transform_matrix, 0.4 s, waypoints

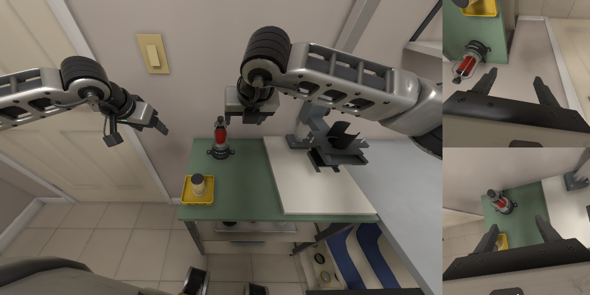R 473 23 263, 50 10 -86, 20 -98 0, 77. L 433 301 218, 47 -1 -88, 2 100 0, 77. Base. Head 11 45. Camera 119 16 506, 69 14 -71, 20 -98 0
right matrix: 0.846 0.196 0.495 0.473 0.168 -0.981 0.102 0.023 0.506 -0.003 -0.863 0.263; gripper: 0.077
left matrix: -0.882 0.018 0.471 0.433 0.016 1.000 -0.009 0.301 -0.471 -0.001 -0.882 0.218; gripper: 0.077
base: 0.000 0.000 0.000
head: 0.200 0.793

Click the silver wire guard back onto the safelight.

right matrix: 0.858 0.187 0.478 0.440 0.161 -0.982 0.095 -0.017 0.488 -0.004 -0.873 0.274
left matrix: -0.882 0.018 0.471 0.433 0.016 1.000 -0.008 0.301 -0.471 0.000 -0.882 0.218
head: 0.200 0.791
